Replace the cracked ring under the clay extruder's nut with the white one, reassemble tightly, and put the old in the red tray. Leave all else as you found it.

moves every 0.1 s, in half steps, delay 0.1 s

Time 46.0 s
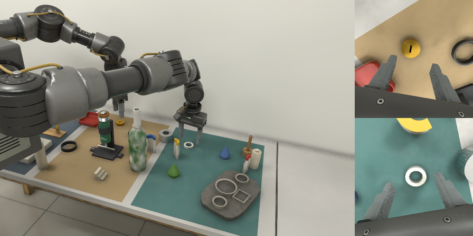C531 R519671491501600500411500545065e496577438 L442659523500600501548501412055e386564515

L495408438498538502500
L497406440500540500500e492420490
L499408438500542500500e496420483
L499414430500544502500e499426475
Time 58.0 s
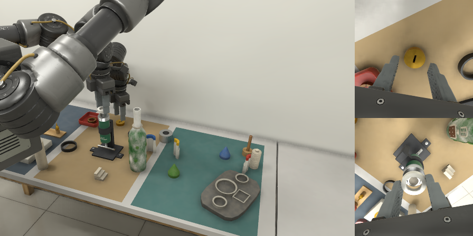C531 R440632475500600500565500424038e478527440 L443670529500600500560500420048e389575512

R500512500
R500512500
R500512500
R500512500
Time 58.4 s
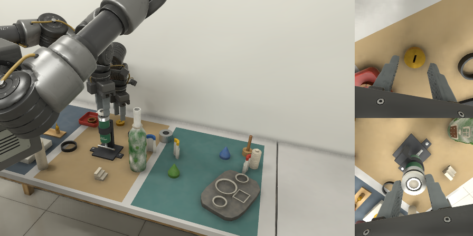C531 R440634475500600500565500424038e478529441 L443670529500600500560500420048e389575513

R500510500
R500506500
hold
R500502500
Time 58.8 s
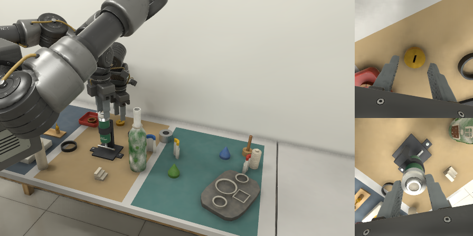C531 R440636475500600500565500424038e478530441 L443670529500600500560500420048e389575512

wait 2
L500510498500500500507
L502520498
L502532498
L500534498
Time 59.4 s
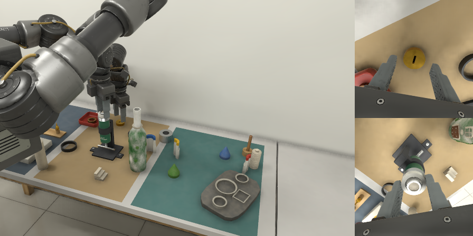C531 R440636475500600500565500424038e478530441 L443672529500600500560500420055e390576512

L498530500
L500520500
L500510500
hold
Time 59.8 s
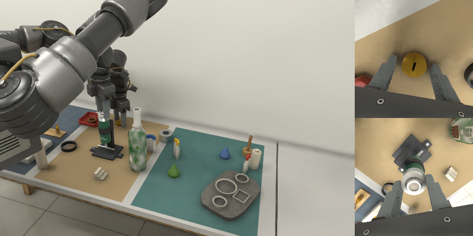C531 R440636475500600500565500424038e478530441 L443678529500600500560500420055e391581510

hold
hold
R500502500500500500535 L502500500500500500475
hold
L500500500
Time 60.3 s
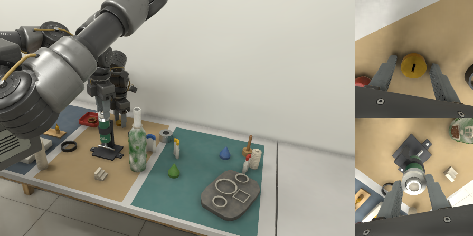C531 R440636475500600501565500424038e478530441 L444678529500600500560500420055e391581510

hold
hold
hold
hold
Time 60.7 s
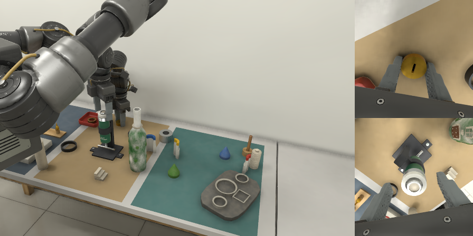C531 R440636475500600500565500424073e478530441 L443679529500600500560500420039e391581510

hold
R500492500
R500478500
R506464499500504500500
R520456502500512500500
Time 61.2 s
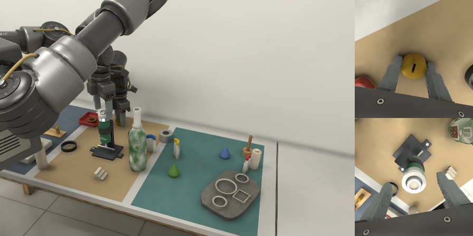C531 R440632475500600500564500423073e478528440 L443679529500600500560500420039e391581510

R543454508500528500500
R572456516500546500500
R592464518500562500500
R603474523500576500500
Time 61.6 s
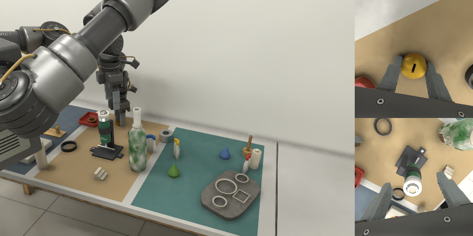C531 R453624478500600500540500408073e484524432 L443679529500600500560500420039e391581510

R608486528500586500500e537510473
R610500532500594500500e532522487
R605518536500598500500e527536498 L500492500
R597536536500598500500 L500480500
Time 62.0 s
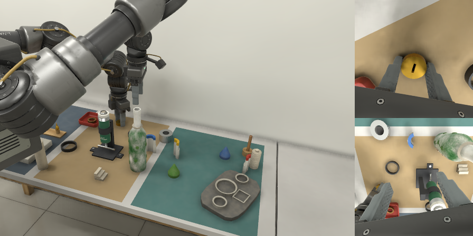C531 R474623484500600500477500403073e491528429 L443678529500600500560500420039e391581510

R587552540500598498500 L499458494500504500500
R575566541500598498500 L496436481500512500500
R560582544500598498500 L494418462500520500500e482424525
R547592545502594498500 L492410445498528500500e480416518
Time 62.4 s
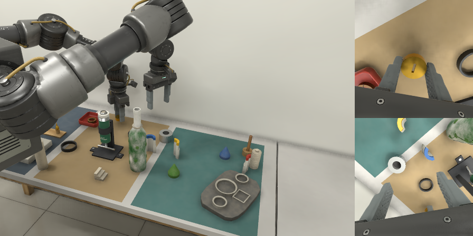C531 R490636492500600499420499440073e494543434 L443667525500600501554500416039e388571514

R533598544502584498500 L493408439498534500500e486416507
R519600543502574498500 L495404441500538502500
R508592539500562498500 L496400444500542502500
R500580529500546498500 L496400444500544502500
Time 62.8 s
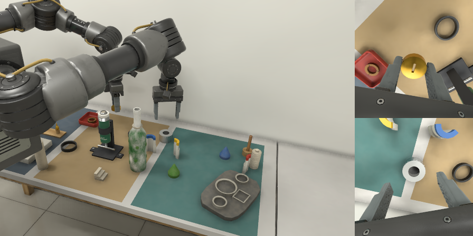C531 R496655501500600500400500490073e490562443 L442647513500600501530501405039e385554515

R498560518502528498500 L495406438498544500500
R496542509502512498500 L496416425498542500500
R500524502 L493432412500542502500
L493448402500540502500e512450466
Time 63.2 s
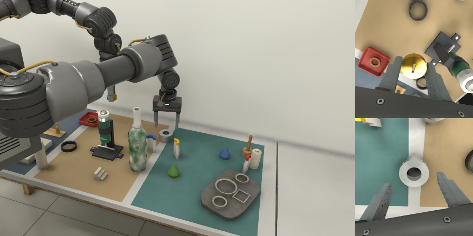C531 R496665503500600500400500503073e487570446 L441630499500600500500500400039e384541511

R500502500 L491466400500534502500e516462467
L493482404500528500500e517476469
L493496419500520500500e518490475
L493508439498514500500
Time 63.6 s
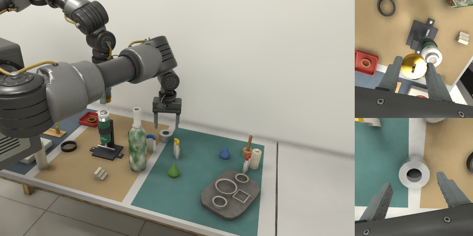C531 R496665503501600500400501503073e487570446 L440626482500600501481501402039e387535506

L496514462
L498522483
L499518496500500500500
hold
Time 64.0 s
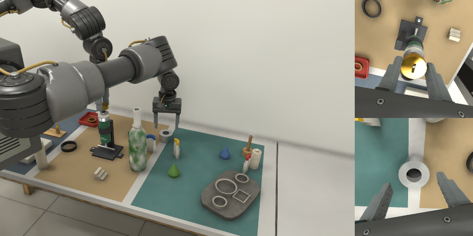C531 R496665503501600500400501503073e487570446 L440629475500600500477500403039e389537504

hold
hold
L500502500
L500506500
L500508500
